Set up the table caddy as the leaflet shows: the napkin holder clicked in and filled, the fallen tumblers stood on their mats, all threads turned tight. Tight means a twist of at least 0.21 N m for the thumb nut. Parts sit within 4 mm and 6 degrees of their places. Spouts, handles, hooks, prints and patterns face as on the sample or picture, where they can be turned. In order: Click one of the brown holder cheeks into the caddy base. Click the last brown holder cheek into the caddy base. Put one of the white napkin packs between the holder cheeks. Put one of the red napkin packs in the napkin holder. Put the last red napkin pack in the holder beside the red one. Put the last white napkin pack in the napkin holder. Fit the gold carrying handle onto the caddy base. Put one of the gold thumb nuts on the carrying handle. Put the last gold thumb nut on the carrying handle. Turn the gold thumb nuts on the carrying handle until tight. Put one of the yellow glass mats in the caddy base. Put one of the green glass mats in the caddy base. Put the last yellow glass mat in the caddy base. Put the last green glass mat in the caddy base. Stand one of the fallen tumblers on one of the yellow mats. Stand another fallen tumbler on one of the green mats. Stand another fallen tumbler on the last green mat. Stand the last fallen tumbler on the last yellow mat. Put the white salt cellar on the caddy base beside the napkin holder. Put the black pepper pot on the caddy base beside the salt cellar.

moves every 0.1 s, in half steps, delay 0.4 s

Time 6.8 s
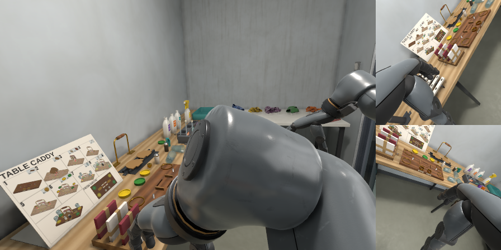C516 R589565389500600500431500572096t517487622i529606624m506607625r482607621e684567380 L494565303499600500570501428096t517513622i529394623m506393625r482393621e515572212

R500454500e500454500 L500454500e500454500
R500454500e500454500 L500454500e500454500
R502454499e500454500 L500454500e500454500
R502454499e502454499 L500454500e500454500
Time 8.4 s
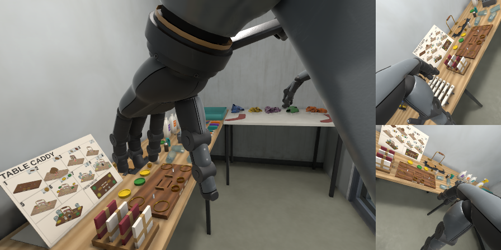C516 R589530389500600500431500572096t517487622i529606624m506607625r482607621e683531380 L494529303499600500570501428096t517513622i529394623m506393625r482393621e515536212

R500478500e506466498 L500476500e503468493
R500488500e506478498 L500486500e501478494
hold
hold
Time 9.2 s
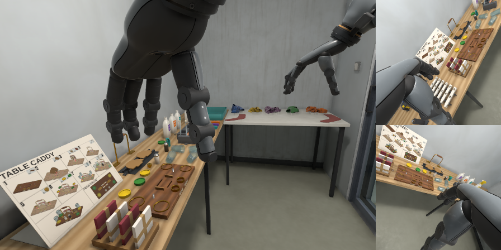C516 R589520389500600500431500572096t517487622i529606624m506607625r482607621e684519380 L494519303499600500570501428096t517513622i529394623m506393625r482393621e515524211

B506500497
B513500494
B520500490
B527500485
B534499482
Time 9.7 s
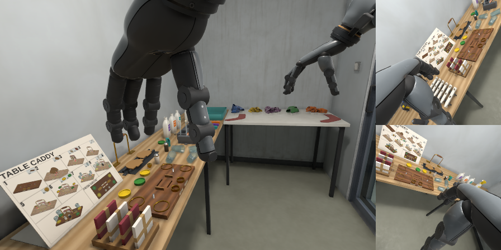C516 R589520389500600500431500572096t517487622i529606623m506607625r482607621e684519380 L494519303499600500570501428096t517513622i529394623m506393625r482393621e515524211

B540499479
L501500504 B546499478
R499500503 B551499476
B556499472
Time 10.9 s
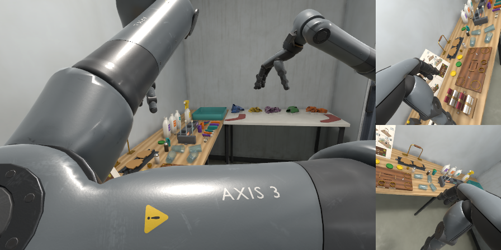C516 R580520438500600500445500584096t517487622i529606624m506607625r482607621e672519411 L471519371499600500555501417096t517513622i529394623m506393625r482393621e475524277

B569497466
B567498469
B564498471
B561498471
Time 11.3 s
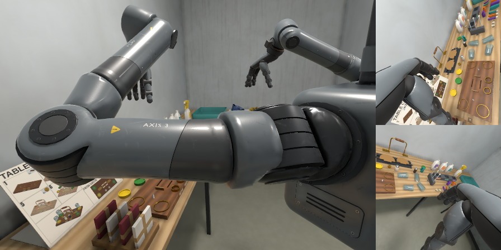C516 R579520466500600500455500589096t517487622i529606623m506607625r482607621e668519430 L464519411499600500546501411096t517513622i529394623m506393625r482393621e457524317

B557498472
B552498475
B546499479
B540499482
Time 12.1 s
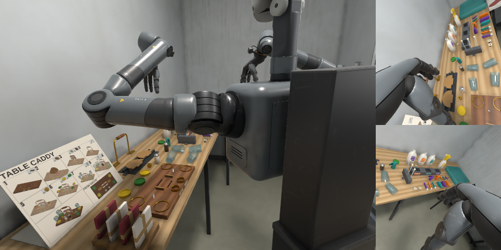C516 R585520514500600500471500596096t517487622i529606623m506607625r482607621e666519462 L462519481499600500529500404096t517513622i529394623m506393625r482393621e439524389

B507500497
L501496494
hold
hold
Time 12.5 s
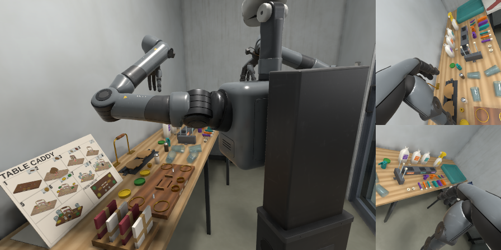C516 R587520526500600500475500597096t517487622i529606623m506607625r482607621e666519470 L462519497499600500525500403096t517513622i529394623m506393625r482393621e436524406

hold
hold
hold
hold
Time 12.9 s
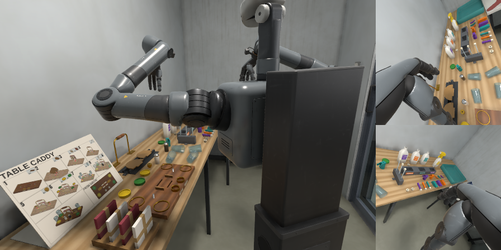C516 R587520527500600500475500597096t517487622i529606623m506607625r482607621e666519472 L462519498499600501525501403096t517513622i529394623m506393625r482393621e435524408

hold
L489520502500494500500
L477546506500488500500
L464572510500480500500
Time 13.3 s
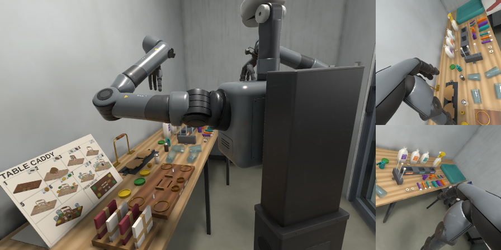C516 R587520527500600500476500597096t517487622i529606624m506607625r482607621e666519471 L463519499499600500525501403096t517513622i529394623m506393625r482393621e435524408

L453588513500476500500
L449596513500474500500
L451598514500472500500
L451598514500472500500
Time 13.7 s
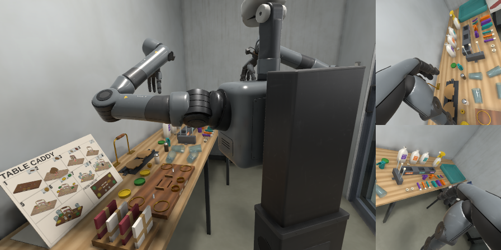C516 R588520526500600500476500597096t517487622i529606623m506607625r482607621e666519471 L461523499499600500529501404096t517513622i529394623m506393625r482393621e435525406

L451598514500474500500
L451598514501474502500
L451598514501472502500
L451598514500472500500
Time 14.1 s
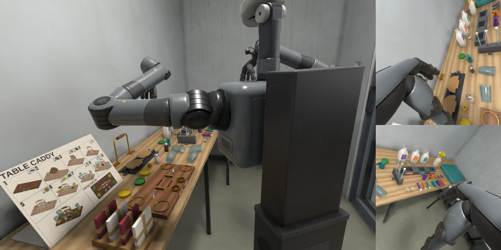C516 R587520526500600500476500597096t517487622i529606623m506607625r482607621e666519471 L450543503500600500547500412096t517513622i529394623m506393625r482393621e434530401

L451598514500474500500
L451598514500474500500e507538514
L451598514501472502500e510538518
L451598514501472502500
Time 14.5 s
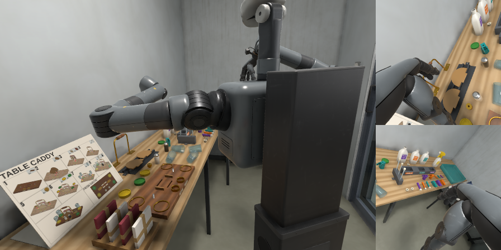C516 R587520527500600500476500597096t517487622i529606623m506607625r482607621e666519471 L440564506500600500563500423096t517513622i529394623m506393625r482393621e434538400

L451598514500474500500
L451596514500474500500
L451596514501472502500
L452596516501472502500
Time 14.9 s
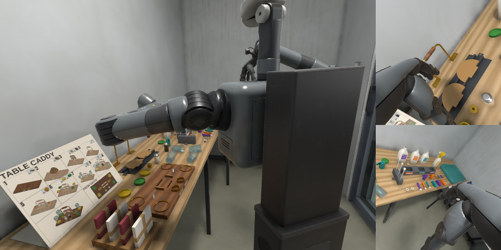C516 R587520527500600500476500597096t517487622i529606623m506607625r482607621e666519471 L429585509500600500578500437096t517513622i529394623m506393625r482393621e436546403

L454592514500474500500
L462574512500480500500
L474552508501486502500
L486526505501492502500
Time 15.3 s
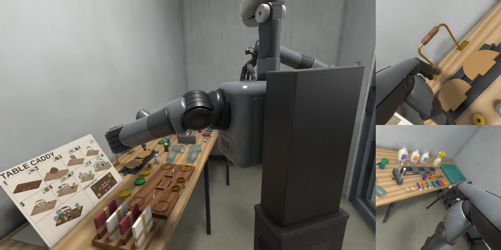C516 R587520527500600500476500597096t517487622i529606623m506607625r482607621e666519471 L418606512500600500589500454096t517513622i529394623m506393625r482393621e440556409

L496508501
Le496494501
hold
hold
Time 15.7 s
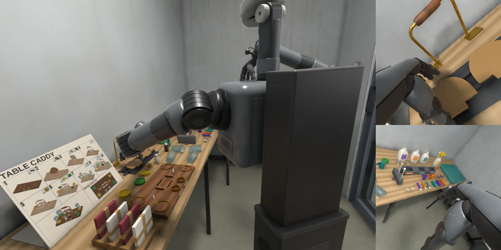C516 R587520527500600500476500597096t517487622i529606623m506607625r482607621e666519471 L410622515500600500595500468096t517513622i529394623m506393625r482393621e446563416

L501504497
L498510494500498500500
L498518494
L501524497
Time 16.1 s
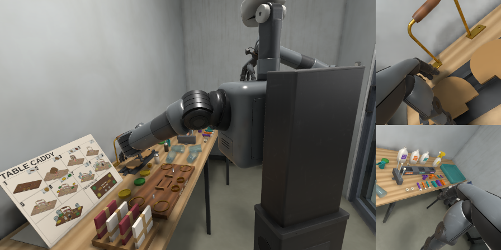C516 R588520526500600500476500597096t517487622i529606623m506607625r482607621e666519471 L409623515500600500595500469096t517513622i529394623m506393625r482393621e446563417

L502524499
L500522500
L500514500
hold
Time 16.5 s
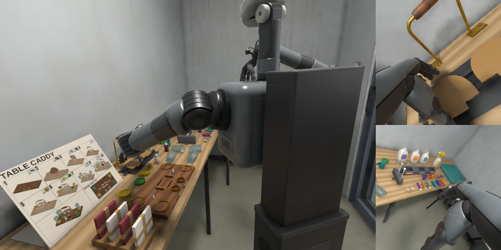C516 R588520527500600500476500597096t517487622i529606623m506607625r482607621e666519471 L409626514500600500595500470096t517513622i529394623m506393625r482393621e446564417

L500500500
Lt500498501i500502501m500503500r500503500
Lt500496501i500504501m500505500r500505500
Lm500505500r500505500
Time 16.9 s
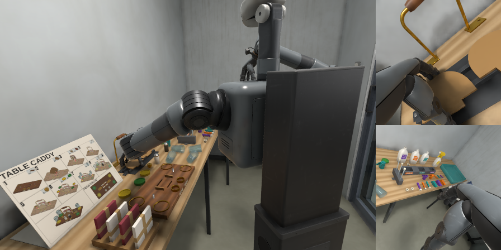C516 R587520527500600500476500597096t517487622i529606623m506607625r482607621e666519471 L409630514500600500595500470096t517513622i529394623m506393625r482393621e447566417

Lt500496501i499506500m500505500r500505500
Lt500492501i499506500m500505500r500505500
Li499505500m500505500r500505500
Lt500499500i500500501m500505500r500505500
Lt500498500i500503501m500501500r501506500
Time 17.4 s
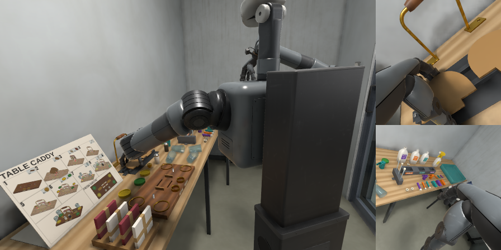C516 R587520527500600500476500597096t517487622i529606623m506607625r482607621e666519471 L409630514500600500595500470095t517509623i529398625m506397625r482398621e448566417

Lt500488502i499509501m500502500
Lt501476502i499514501m500505500
Lt501468501i499517501m500508500
Lt502470501
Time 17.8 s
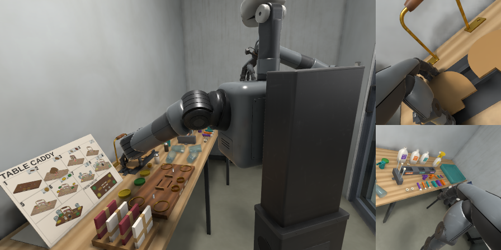C516 R587520527500600500476500597096t517487622i529606623m506607625r482607621e666519471 L409630514500600500595500470087t517506623i528401624m506402624r483403621e448566417

Li499519501m500509500r500501500
hold
hold
R483510500495502503500t500505501i499495501m500494500r500495500 L500480500
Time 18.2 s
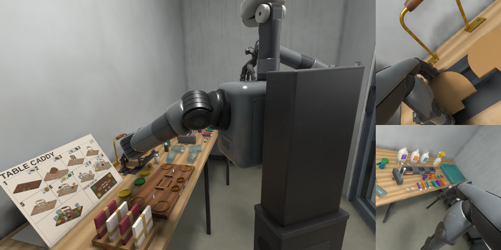C516 R587520527500600500476500597096t517487622i529606623m506607625r482607621e666519471 L409630514500600500595500470085t516504623i528402624m506403624r483408621e448566417

R461524500490504507500t500511502i499489501m500489500r501489500 L502462499500502500500
R437536500486504512500t500511501i499489501m500488500r501488500 L510456500502510499500
R420546499481506515500t500512500i499488500m500488500r501489500 L520462501502518499500t504471501
R412550499480506516500t500511500i499488500m500488500r501488500 L532468500503526498500
R412552499481508518500t500512500i499489500m500488500r501488500 L540472499505534497500
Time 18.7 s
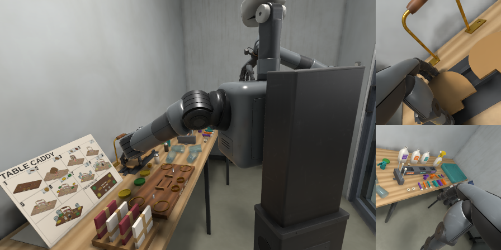C516 R585521526498600498477502597096t517490623i529602624m506603625r482603621e665519472 L409627514500600500595500470084t515504623i528402624m506403624r483409621e447565417

R413554497481508518500t500514500i499489500m500488500r501488500 L545474498505536497500e480478460
R414552498480508516500t500512500i499488500m500488500r501488500 L546474500508536497500e482476464
R412552499478506517500t500510500i499489500m500488500r501488500 L548476499509536496500
R412552499479506519500t500508500i499494500m500495500r500495500 L548476499509536496500
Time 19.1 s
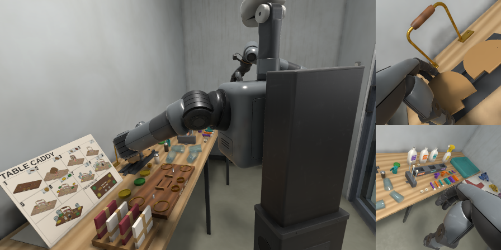C516 R568531526487598484480513597065t517505624i527586625m506588625r484588621e656525481 L415620514501600502590500456084t516504624i528402624m506403624r483409621e444562412

R411554498481508518500t500502500i500496500m500496500r500496500 L548474499512536497500
R413554497481508518500t500503500 L550472499515534497500
R414554498481508518500t500502499i500497499 L551470497516532499500
R414554498480508516500t501511498i500494499m500496499 L552470498519532499500
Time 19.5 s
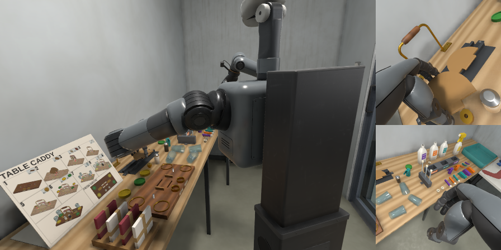C516 R551541526476593472483524595039t517518624i526574625m506574625r485574621e645531488 L423615514503600506577502436084t516504624i528402624m506403624r483409621e440558404

R414552498480508516500t500501500i500501500m500499500 L554470497522532500500
R417550499481508518500 L555472496522530500500
R434540499486506515500m500502500e464524500 L557470498523528501500
R456528499490504510500i500501500m500501500 L559470498526526502500
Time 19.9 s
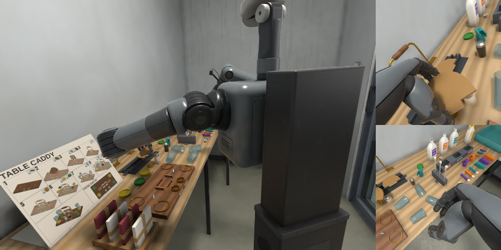C516 R529554525461582459484538591029t517524623i525569624m506570625r485570621e633540491 L436609514507598516555509417084t516504624i528402624m506403624r483409621e438554396

R478512500 L561468497529524504500
R494504499499502503500 L563468496531522506500
L565468496532518507500t504471501i498519502
L567468495533514509500
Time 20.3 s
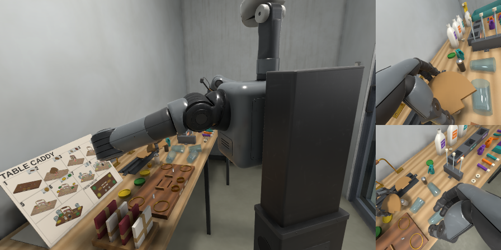C516 R512563525451572451483548586029t517524623i526570625m506570624r485570621e622546492 L448602514512595530536525410084t516504624i528402624m506403624r483409621e437553389

L567468495534510511500
L567468498533508513500
L569468499533504516500e572588485
L568468497533500516500
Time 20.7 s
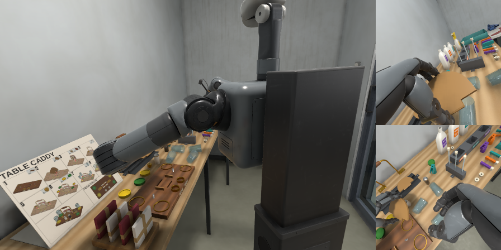C516 R510564524449570450483548586029t517524623i526570625m506570624r485570621e620547492 L462595514513586549520546414084t517504624i528402624m506403624r483409621e441561382

L568470497531496517500
L567470498528492520500
L565470499525490522500
L560474500522488521500
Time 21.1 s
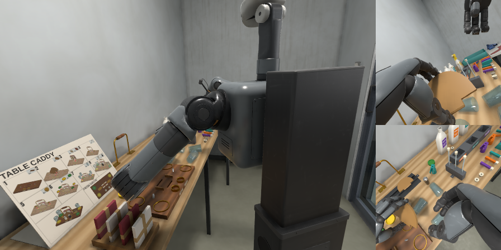C516 R510564525449570451483548586029t517524623i526570625m506570624r485570621e620547492 L476588514507573568510568427084t518504624i528402624m506403624r483409621e453579377

L550478499518488519500
L540482499516490516500
L524490500
L508498502502498503500
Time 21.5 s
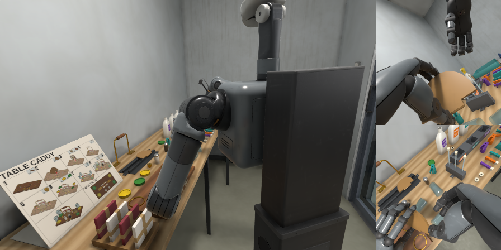C516 R511564524449570451483548586029t517524623i526570625m506570624r485570621e620547492 L490581513493557582503582443084t518504624i528402624m506403624r483409621e477596376

R498500501
L497500499
Lt501471501
hold
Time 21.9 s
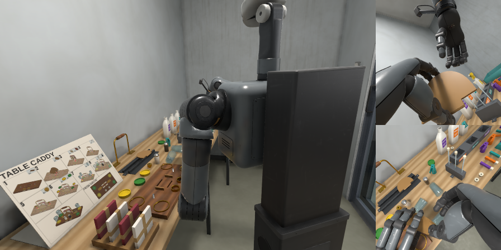C516 R511564524449570451483548586029t517524623i526570625m506570624r485570621e620547492 L497578514483549586498587450084t518504624i528402624m506403624r483409621e499603377

L502498499
L501498497
hold
hold
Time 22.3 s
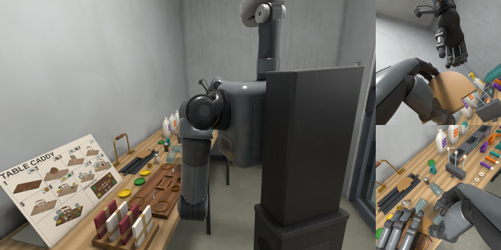C516 R511564525449570451483548586029t517524623i526570625m506570624r485570621e620547492 L496578514483549586498587450084t517503624i528402624m506403624r483409621e499603377

R502498499
hold
R498504497
R490516490499500503500 L500500500
R485522486498500504500
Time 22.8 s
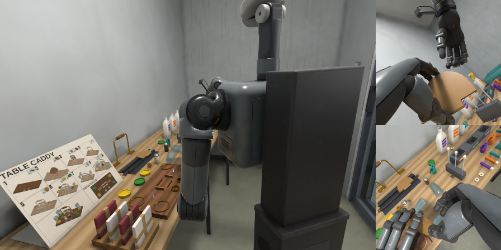C516 R511564525449570451483548586029t517524623i526570625m506570624r485570621e620547492 L497577513483549586498587450084t516503624i528402624m506403624r483409621e499603376

R485522486
R487518487
R485518486501500502500 Lt504471501
R485518486
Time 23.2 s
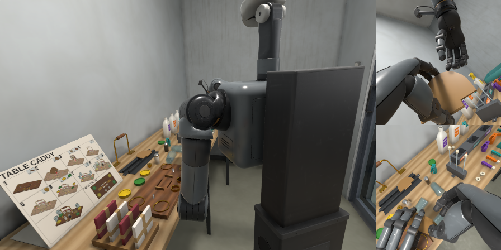C516 R509566523448569450483548586029t517524623i526570625m506570624r485570621e620548492 L497578513483549586498587450084t516503624i528402624m506403624r483409621e499603376

R488518486
R492512491
hold
R499500498
